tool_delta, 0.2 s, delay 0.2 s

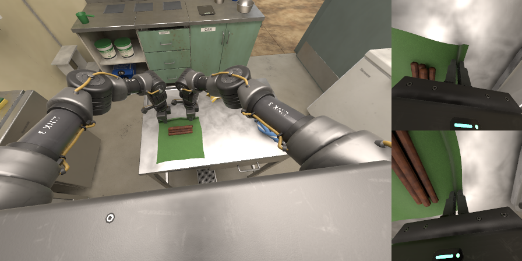R -30 684 478, 0 100 0, -11 0 99, 6. L -181 684 461, 0 100 0, -11 0 99, 6. Base. Head -7 60. Camera 1537, 0 87 50, 100 0 0

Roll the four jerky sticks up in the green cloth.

R500496503500500500495 L501496504501500500495 B500500500
